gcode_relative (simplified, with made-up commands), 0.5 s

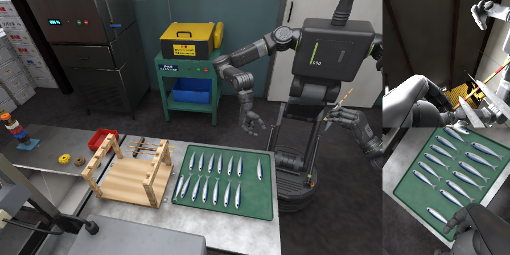R 497 -226 198, 13 82 -56, 36 -56 -74, 17, tips 15 24 124, 15 69 125, 7 44 74, -10 40 66, -22 39 60. L 457 17 316, -39 -90 -18, 15 13 -98, 0, tips 15 -41 125, 21 -55 125, 4 -54 124, -12 -52 121, -27 -51 110. Base. Camera 1227 -188 876, -66 -33 -68, -39 92 -7

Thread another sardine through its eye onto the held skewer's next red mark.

T1 G91 G1 X26.4 Y22.9 Z-84.8 A-26.3 B-6.9 C-7.2 S17.4
T2 G91 G1 X0.2 Y0.4 Z-0.1
